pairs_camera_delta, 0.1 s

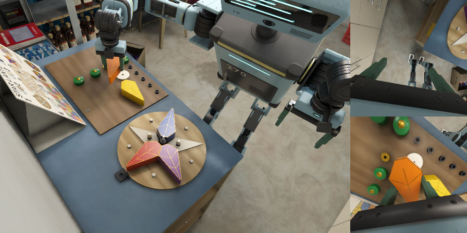R -259 -210 1008, -10 60 79, 99 11 4, 58. L 360 47 698, -9 61 79, -80 -52 30, 110. Base. Camera 784, 9 -61 -79

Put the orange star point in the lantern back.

R: position x=+46 y=+38 z=-31 rotation rx=+1.2 ry=-8.7 rz=-12.1 grip=-10 | L: position x=+0 y=+0 z=+0 | base forward=+0 left=+0 turn_left=+0.0
